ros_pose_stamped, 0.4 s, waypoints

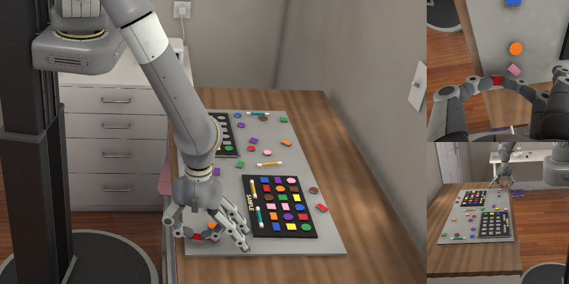R 450 -400 29, 6 0 -100, 100 1 6, 16, tips 0 -22 158, 30 114 166, 0 18 160, -30 113 166. Base. Camera 517 -1406 899, -4 86 -52, 99 10 8
pose: {position: {x: 0.4497, y: -0.3996, z: 0.0294}, orientation: {x: 0.702, y: 0.712, z: 0.021, w: 0.021}}
gripper: {position: 0.0163}
thumb: {thumb_x: 0.0000, thumb_y: -0.0219, thumb_z: 0.1580}
index: {index_x: 0.0303, index_y: 0.1140, index_z: 0.1655}
middle: {middle_x: 0.0000, middle_y: 0.0178, middle_z: 0.1602}
ring: {ring_x: -0.0303, ring_y: 0.1131, ring_z: 0.1662}
base: {forward: 0.0000, left: 0.0000, turn_left: 0.000}

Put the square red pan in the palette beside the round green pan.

pose: {position: {x: 0.4564, y: -0.3249, z: 0.0422}, orientation: {x: 0.702, y: 0.711, z: 0.021, w: 0.021}}
gripper: {position: 0.0012}
thumb: {thumb_x: 0.0000, thumb_y: -0.0191, thumb_z: 0.1564}
index: {index_x: 0.0303, index_y: 0.1089, index_z: 0.1688}
middle: {middle_x: 0.0000, middle_y: 0.0144, middle_z: 0.1581}
ring: {ring_x: -0.0303, ring_y: 0.1082, ring_z: 0.1693}
base: {forward: 0.0006, left: 0.0000, turn_left: 0.000}
